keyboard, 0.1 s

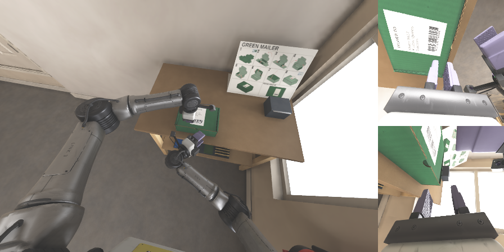R 55 592 237, 71 18 68, 5 -98 21, 42. L 5 559 328, 0 100 1, -18 1 -98, 16. Base. Head 12 63. Camera 691, 0 89 45, 100 0 0

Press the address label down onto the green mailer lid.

R> d17 r9 s7 z28 L> a19 r15 z35
